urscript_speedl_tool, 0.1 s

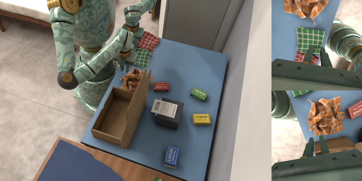R -54 925 764, -1 100 0, 94 1 -34, 18. L -16 940 949, 0 100 0, -94 -1 35, 22. Base. Camera 1063, 0 83 56, 100 0 0

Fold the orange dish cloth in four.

speedl(in_tool([-0.015, -0.002, 0.027, 0.00, 0.00, 0.00]), a=5) # right
rq_move(152) # right
speedl(in_tool([0.023, -0.014, 0.018, -0.01, 0.00, -0.18]), a=5) # left
rq_move(190) # left
set_base([0.000, 0.000, 0.00])
